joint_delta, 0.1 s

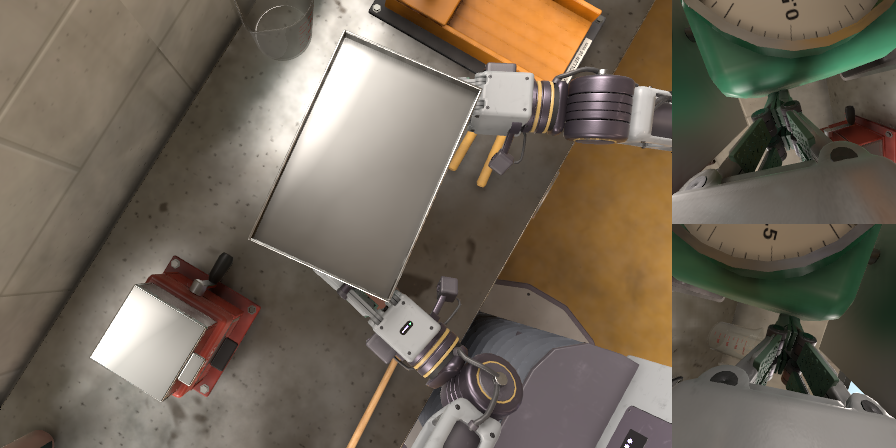R joints -16 54 19 136 55 -33 101, 564 -295 1050, 90 41 -16, 16 3 99, 0. L joints 121 13 -120 128 21 -86 -143, 536 -70 1045, 97 -19 -16, -17 -2 -99, 0. Torso joints 266. Camera 535 -65 1732, 4 -7 -100, -86 -51 0

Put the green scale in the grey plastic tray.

R493501486511511517486500 L495490500497477511505500
